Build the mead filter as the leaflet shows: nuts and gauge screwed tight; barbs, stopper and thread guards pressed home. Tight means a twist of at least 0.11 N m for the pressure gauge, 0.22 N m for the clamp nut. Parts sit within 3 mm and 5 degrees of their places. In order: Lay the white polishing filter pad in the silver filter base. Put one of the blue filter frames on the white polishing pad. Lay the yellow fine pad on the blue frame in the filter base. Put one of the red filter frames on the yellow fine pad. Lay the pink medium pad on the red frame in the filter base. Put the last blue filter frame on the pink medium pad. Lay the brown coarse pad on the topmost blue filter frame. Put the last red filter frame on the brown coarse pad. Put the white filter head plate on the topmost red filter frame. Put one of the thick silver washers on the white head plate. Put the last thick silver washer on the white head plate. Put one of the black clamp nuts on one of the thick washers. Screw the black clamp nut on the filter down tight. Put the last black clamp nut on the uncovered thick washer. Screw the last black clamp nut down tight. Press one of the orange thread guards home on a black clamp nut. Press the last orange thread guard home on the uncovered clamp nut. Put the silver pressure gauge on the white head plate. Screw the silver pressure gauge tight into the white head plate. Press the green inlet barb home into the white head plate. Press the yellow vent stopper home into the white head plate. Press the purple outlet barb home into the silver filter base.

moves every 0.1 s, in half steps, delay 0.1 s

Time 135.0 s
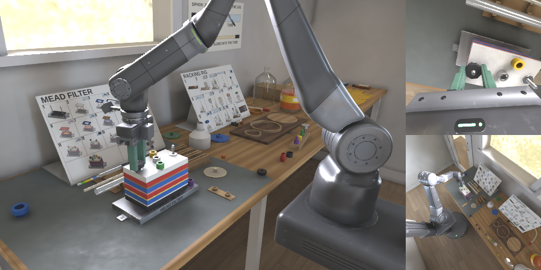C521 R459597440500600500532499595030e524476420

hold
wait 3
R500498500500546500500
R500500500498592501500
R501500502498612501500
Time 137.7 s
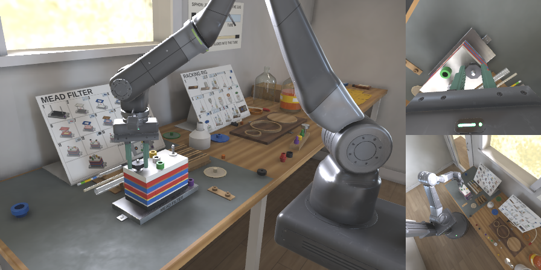C521 R459597440500600500400500508030e524476420

R503500501500614500500
R503500501500614500500
R503500501500614500500
R503500501500612500500
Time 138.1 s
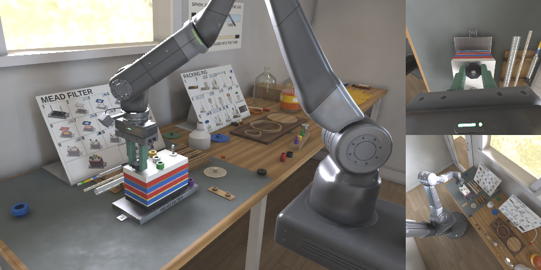C521 R459597440500600500431500572030e524476420

R503500501500606500510
R502500499500568500509
hold
hold
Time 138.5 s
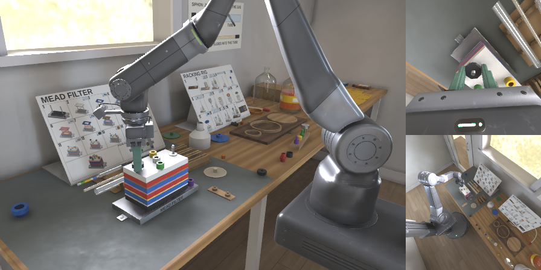C521 R459598440500600500485500599040e524477420

R501496502498492501500
R503496501498454501500
R503498501500412500500
R503498501500388500500
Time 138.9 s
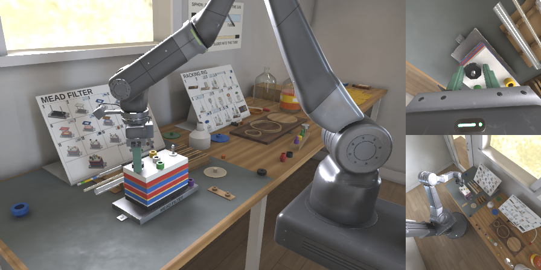C521 R458597440500600500463500593039e524476420

R503498501500384500500
R503498501500384500500
R503498501500384500500
R503498501500386500500
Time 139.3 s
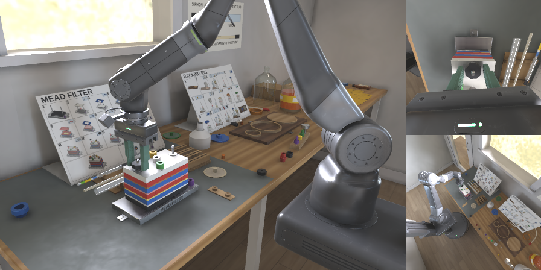C521 R458597440500600500406500534039e524477420

R503498501498386501500
R504498500498384501500
R503498501500384500500
R503498501500384500500
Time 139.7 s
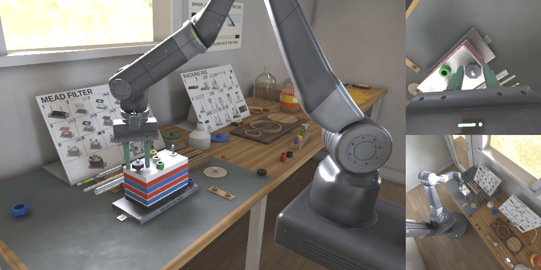C521 R459597440500600500412500452039e524476420

R502500499500386500500
R503498501500386500500
R503498501500384500500
R503498501500384500500
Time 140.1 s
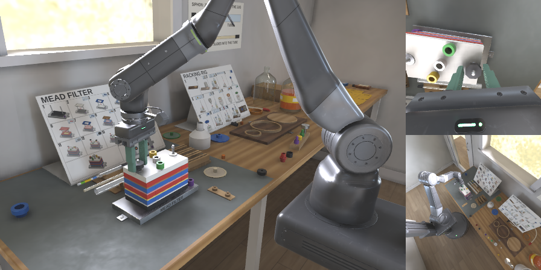C521 R459597440500600500488500401039e524477420

R503498501500384500500
R502498499498384501500
R502498499498386501500
R503498501501386502500
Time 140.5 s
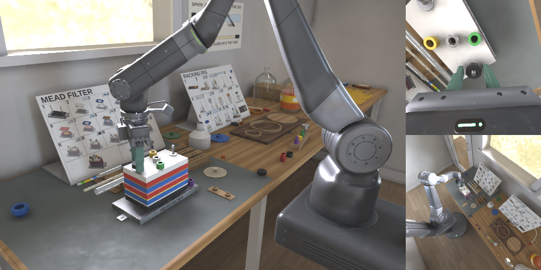C521 R458597440500600500558499418039e524477420

R503498501501384502500
R503498501500384500500
R503498501500384500500
R502498499500386500500
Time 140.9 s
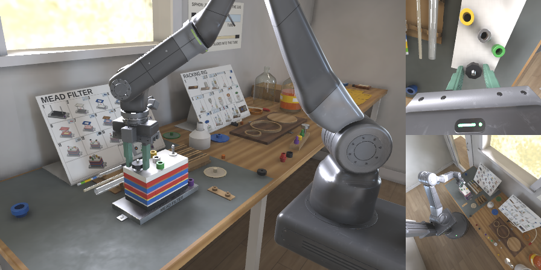C521 R458597440500600500599500489039e524476420

R502498499500386500500
R503498501500384500500
R503498501498392501478
R503498501498432501500
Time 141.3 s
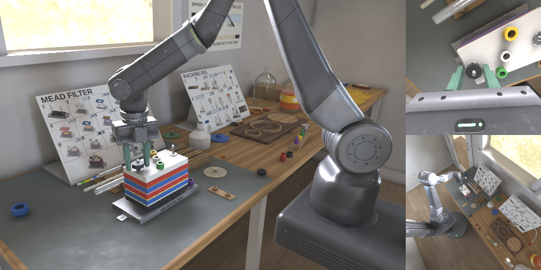C521 R458597440500600500568500573039e524477420

R503498501500474500500
hold
hold
hold
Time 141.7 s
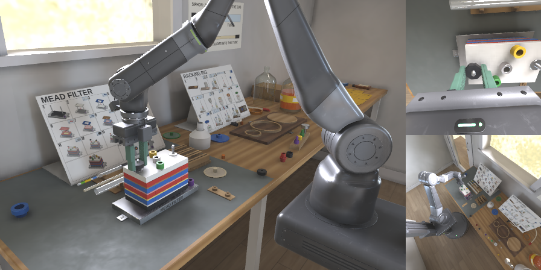C521 R458597440500600500559500581030e524477420

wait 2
R502498499501548502500
R502498499501594502500
R502498499500614500500
R502498499500616500500
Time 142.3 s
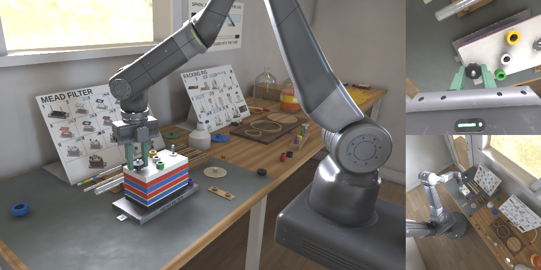C521 R459597441500600500596500529030e524477420

R502498499500616500500
R502498499500616500500
R502498499500616500500
R502498499500616500500
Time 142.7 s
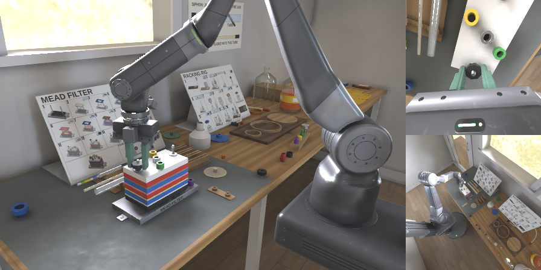C521 R459597441500600500590500456030e524476420

R502498499500616500500
R500498500500616500500
R500498500500616500500
R500498500500616500500
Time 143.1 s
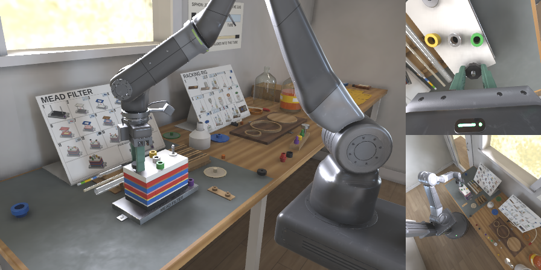C521 R459597440500600500517500401030e524476420

R500498500500616500500
R500498500500616500500
R500498500499616498500
R500498500499616498500
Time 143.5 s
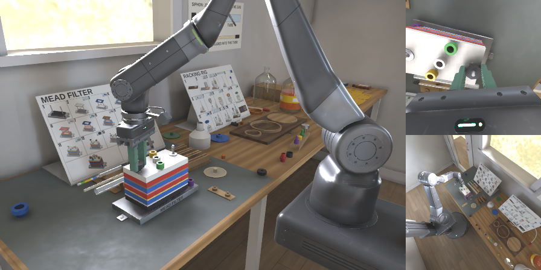C521 R459598440500600500437500422031e524476420

R501498502500618500500
R501498502500618500500
R501498502500616500500
R501498502500616500500
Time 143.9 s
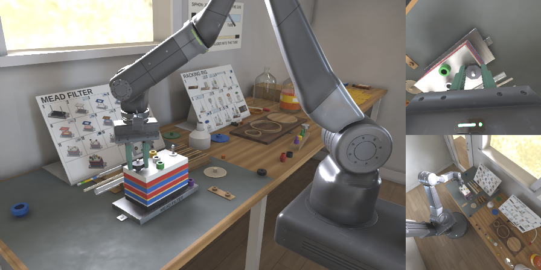C521 R459598440500600500401500485030e524476420

R501498502500616500500
R501498502500616500500
R501498502500616500500
R503498501500616500500
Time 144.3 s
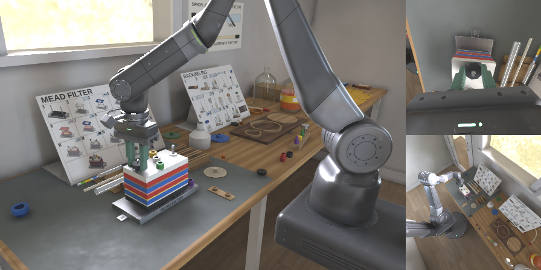C521 R458598440500600500424500565030e524476420

R503498501500616500500
R503498501500608500510
R503498501500568500509
R503498501500526500500
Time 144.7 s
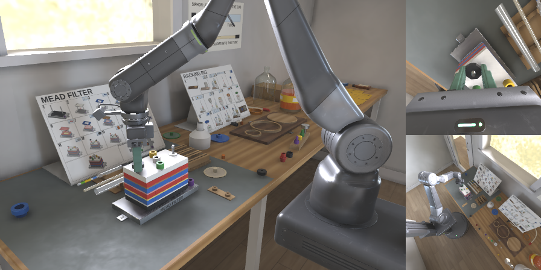C521 R458598440500600500484500599032e524477420

hold
R503498501500492500500
R503498501500452500500
R503498501500410500500
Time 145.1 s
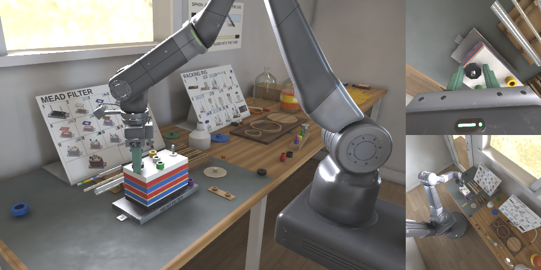C521 R458598440500600500473500596039e524477420

R503498501500390500500
R504500500500386500500
R503500498500384500500
R502498499500384500500
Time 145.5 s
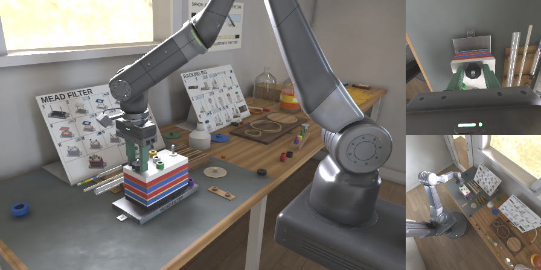C521 R458598440500600501407500536039e524477420

R503498501500384500500
R503498501500384500500
R503498501500386500500
R503498501499386498500
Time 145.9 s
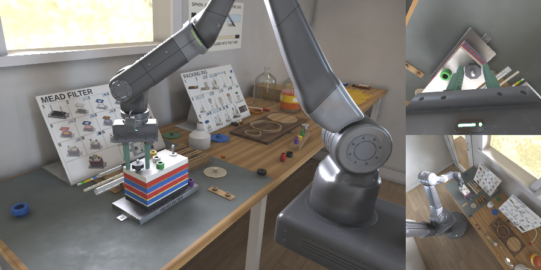C521 R458598440500600501407500463039e524477420

R503498501499384498500
R503498501498384501500
R503498501498384501500
R503498501500384500500
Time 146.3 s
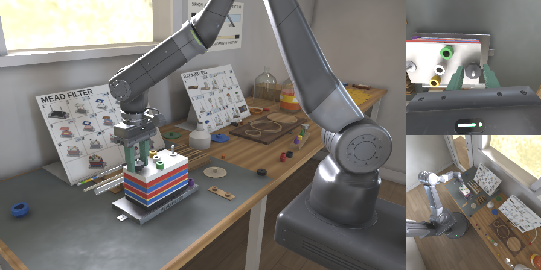C521 R459598440500600500466500406039e524477420

R503498501500386500500
R503498501501386502500
R503498501501384502500
R502498499500384500500
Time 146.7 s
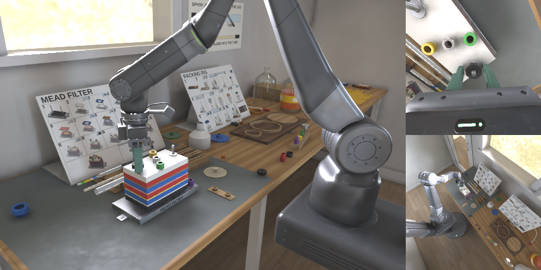C521 R459598440500600500548500412039e524477420

R502498499500384500500
R503498501500386500500
R503498501500386500500
R503498501500384500500
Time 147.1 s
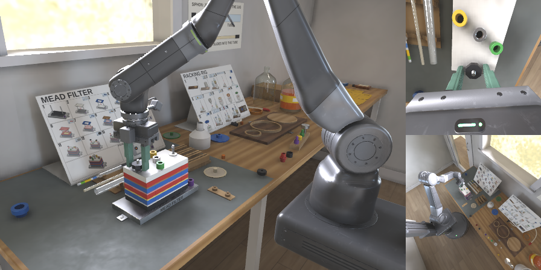C521 R458598440500600500597500477039e524477420

R503498501500384500500
R502498499500384500500
R502498499498384501500
R503498501498392501478
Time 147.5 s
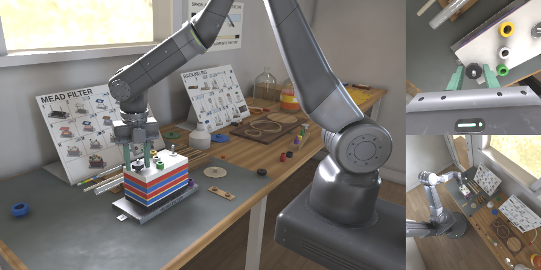C521 R458598440500600500581500558039e524477420

R503498501500432500500
hold
hold
R502498499499500503500
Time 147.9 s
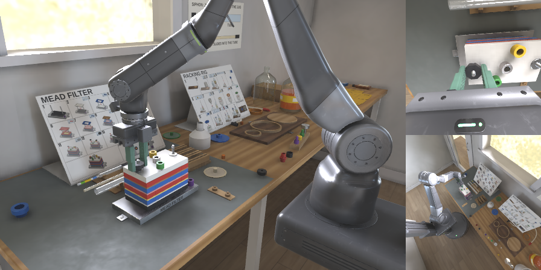C521 R458598440501600500560500580031e523477420

hold
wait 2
R502498499500548500500
R503498501500594500500
R503498501501614502500
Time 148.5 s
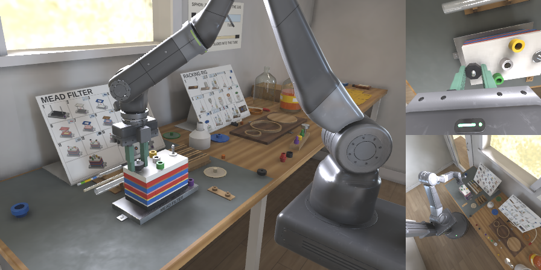C521 R459598440501600500588500547031e524477420

R502498499501616502500
R502498499501616502500
R502498499501614502500
R502498499501614502500
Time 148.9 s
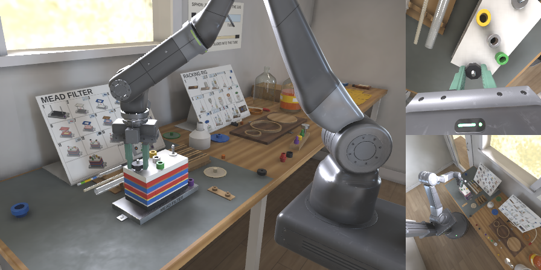C521 R459598440500600500597500475031e524477420

R500498500501616502500
R500498500500616500500
R500498500502616499500
R500498500502614499500
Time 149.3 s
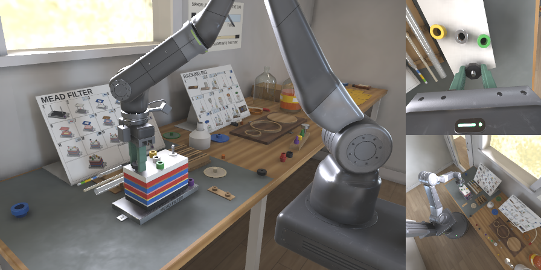C521 R459598440500600499546499411031e524477420

R500498500502614499500
R500498500503616501500
R500498500503616501500
R501498502502616499500
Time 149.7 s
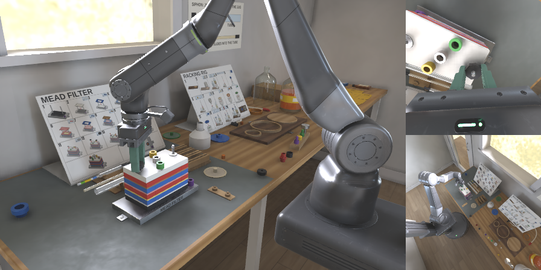C521 R459598440500600499454500411031e524477420

R501498502502614499500
R501498502502614499500
R501498502502616499500
R501498502502616499500
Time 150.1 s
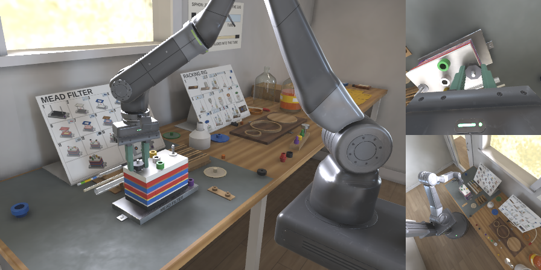C521 R459598440500600500403499475031e524477420

R501498502502616499500
R501498502500614500500
R503498501500614500500
R503498501499616498500
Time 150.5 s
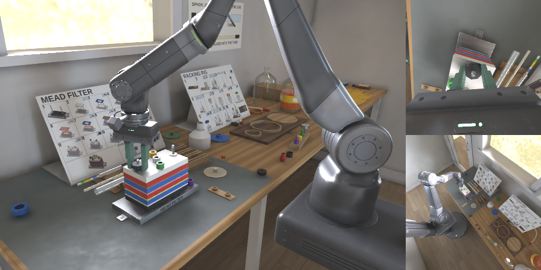C521 R459598440500600500417500556031e524477420

R503498501499616498500
R503498501499616498500
R503498501500608500510
R503498501500568500509
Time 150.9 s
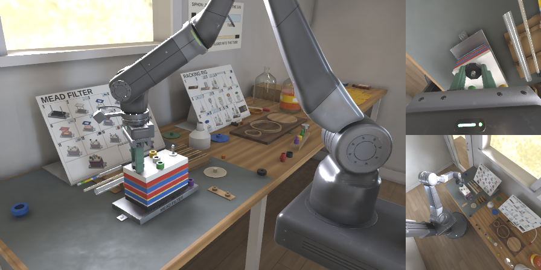C521 R458598440500600500475500597031e524477420

R503498501500526500500
hold
hold
hold
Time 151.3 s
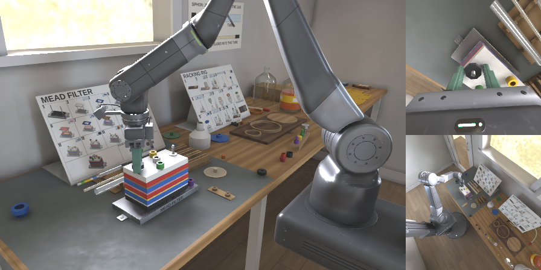C521 R458598440500600500486500599040e524477420

R502498499500492500500
R502498499500452500500
R503498501500410500500
R503498501500390500500
R503498501500386500500
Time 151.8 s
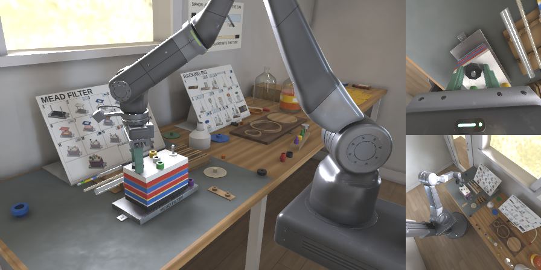C521 R458598440500600500437500578040e524477420

R503498501500384500500
R504498500500384500500
R504498500500384500500
R503498501500384500500
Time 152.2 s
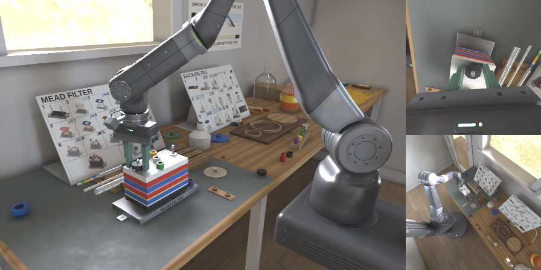C521 R459598440500600501401500515040e524477420

R503498501499384498500
R503498501499386498500
R503498501498386501500
R503498501498384501500
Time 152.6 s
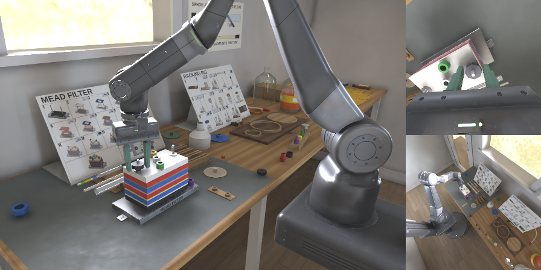C521 R459598440500600500423500436040e524477420

R503498501500384500500
R502498499500384500500
R502498499501386502500
R503498501501386502500
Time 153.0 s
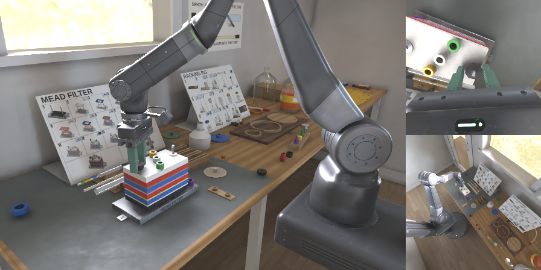C521 R459598440500600500498500400040e524477420

R503498501500384500500
R503498501500384500500
R503498501500384500500
R503498501500386500500
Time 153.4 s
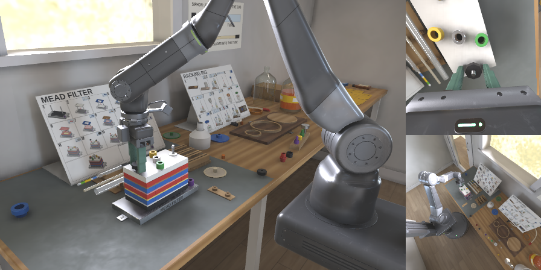C521 R458598440500600500573500432040e524477420

R502498499500386500500
R502498499500384500500
R503498501500384500500
R503498501500384500500
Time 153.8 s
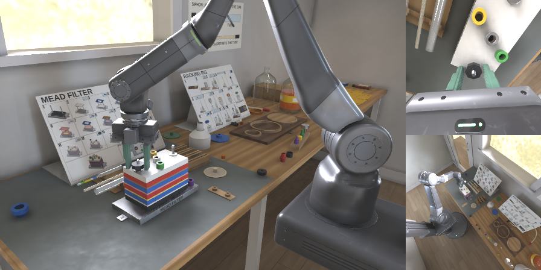C521 R458598440500600500600500510040e524477420

R503498501498384501500
R502498499498392501478
R503498501500432500500
hold
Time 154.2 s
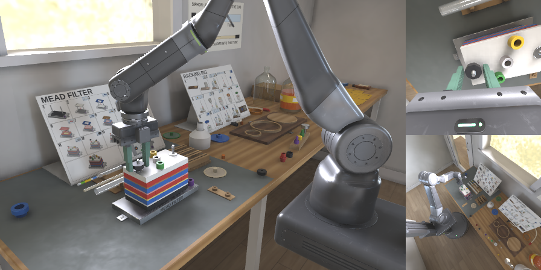C521 R458598440500600500563500577039e523477420

hold
hold
hold
R502498499501546502500
R502498499501594502500
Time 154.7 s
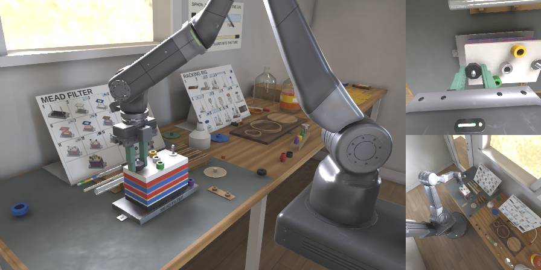C521 R458598440501600500563500578031e524477420

R502498499501614502500
R503498501501616502500
R503498501501616502500
R502498499501616502500
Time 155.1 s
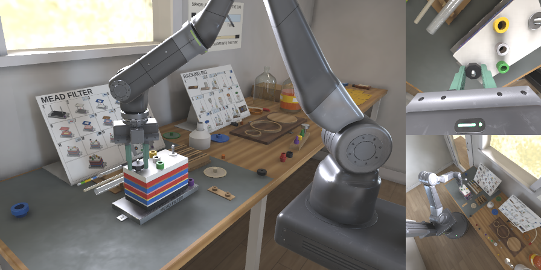C521 R459598440500600500600500507031e524477420

R502498499500616500500
R500498500500614500500
R500498500502614499500
R500498500502616499500
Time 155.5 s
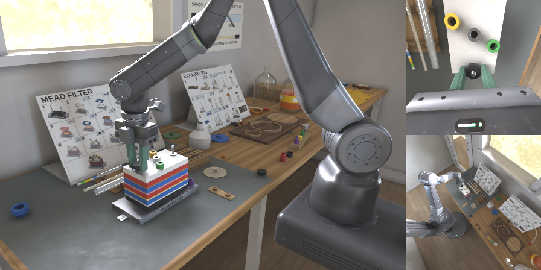C521 R459598440500600499572499430031e524477420

R500498500502616499500
R500498500500616500500
R500498500502616499500
R501498502502616499500
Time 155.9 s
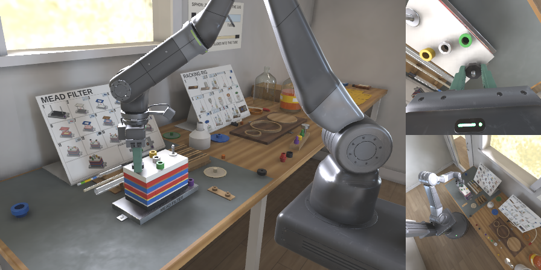C521 R459598440500600499495499400031e524477420

R501498502502614499500
R501498502502614499500
R501498502502616499500
R501498502502616499500
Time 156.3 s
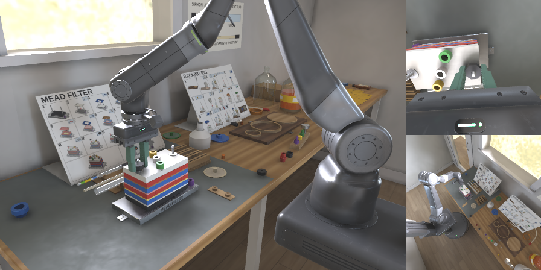C521 R459598440500600499422499437031e524477420

R501498502502616499500
R501498502501616497500
R501498502501614497500
R503498501499614498500
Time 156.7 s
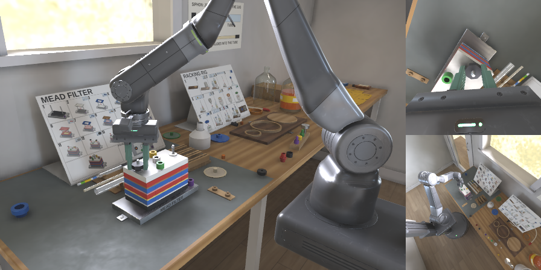C521 R459598440500600500401500517031e524477420

R503498501499616498500
R503498501499616498500
R503498501499616498500
R503498501499608498510
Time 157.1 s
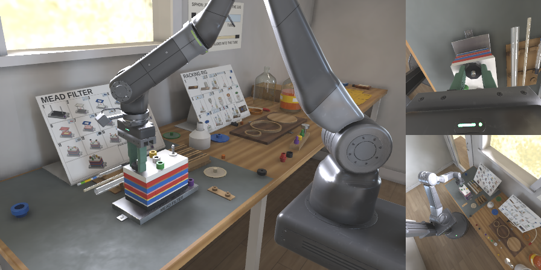C521 R458598440500600500457500590031e524477420

R503498501500568500509
R503498501500526500500
hold
R503498501499492498500
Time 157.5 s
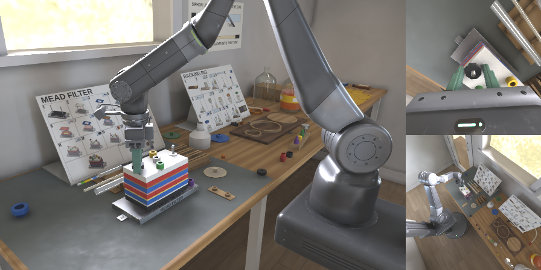C521 R458598440500600500486500599040e524477420

R502498499500452500500
R502500499500410500500
R503498501500388500500
R503498501498384501500
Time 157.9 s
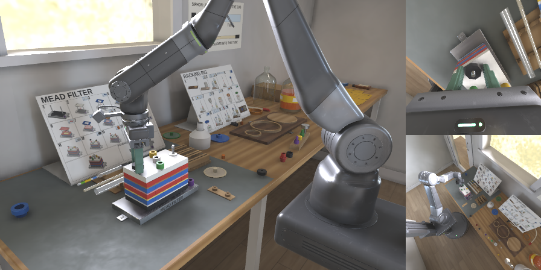C521 R458598440500600500445500584040e523477420

R503498501498382501500
R504498500500382500500
R503498501500384500500
R503498501500384500500
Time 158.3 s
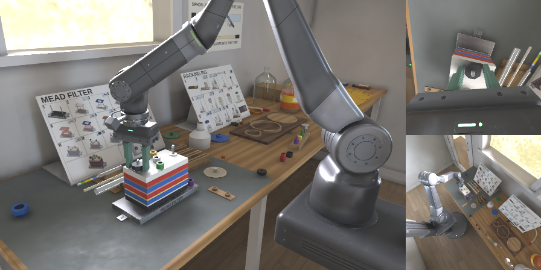C521 R459598440500600500401500513040e523477420

R503498501500382500500
R503498501500382500500
R503498501500384500500
R503498501500384500500
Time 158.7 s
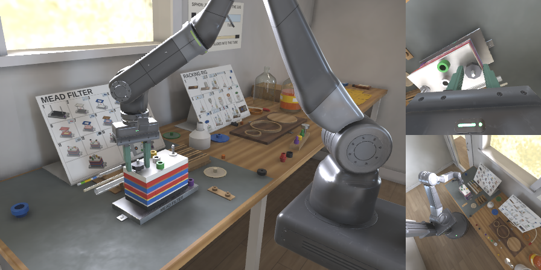C521 R458598440500600500425500433040e523477420

R502498499500384500500
R502498499500382500500
R503498501500382500500
R503498501500384500500
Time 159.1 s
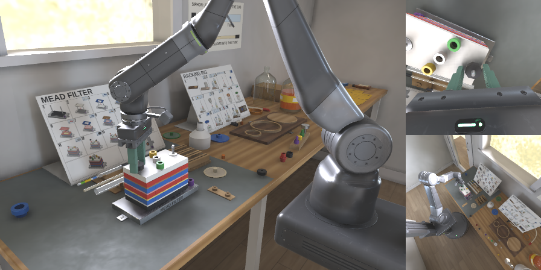C521 R458598440500600500502500400040e523477420

R503498501500384500500
R503498501500384500500
R503498501500382500500
R503498501498382501500
